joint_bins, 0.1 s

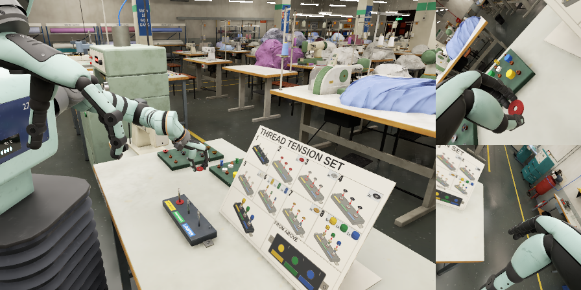R joints 105 94 -65 111 -117 98 -166, 467 -309 1225, 0 0 -100, 100 0 0, 81, tips 13 -10 103, 18 89 104, 3 90 105. L joints 34 59 -34 123 72 -129 135, 459 309 898, 1 2 -100, -75 -66 -3, 20, tips 12 -24 105, 20 -56 106, 5 -56 104. Torso joints 252. Base. Camera 664 -575 1336, -14 92 -37, 99 15 -1

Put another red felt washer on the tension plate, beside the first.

128 128 128 128 128 128 128 255 128 128 128 128 128 128 128 128 128 135 118 121 127 128 122 129 14 128 128 128 128 128 128 128 128 128 128 128 128 128
